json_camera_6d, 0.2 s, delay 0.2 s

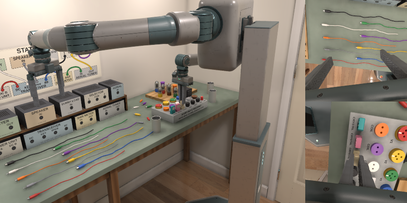R 183 0 1737, 3 93 37, -69 -25 68, 12. L -452 -14 1240, 3 93 37, 51 -34 79, 128. Base. Camera 1577, -3 -93 -37
{"right": {"position": [0.183, 0.000, 1.737], "rotation": [-0.722, 0.279, -0.634, -0.691, -0.246, 0.679], "gripper": 0.012}, "left": {"position": [-0.452, -0.014, 1.240], "rotation": [-0.859, -0.163, 0.485, 0.511, -0.337, 0.791], "gripper": 0.128}, "base": [0.000, 0.000, 0.000]}

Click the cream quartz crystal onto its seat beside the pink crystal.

{"right": {"position": [0.184, 0.022, 1.745], "rotation": [-0.722, 0.279, -0.633, -0.692, -0.250, 0.678], "gripper": 0.000}, "left": {"position": [-0.452, -0.014, 1.240], "rotation": [-0.859, -0.164, 0.485, 0.511, -0.337, 0.791], "gripper": 0.128}, "base": [0.000, 0.000, 0.000]}
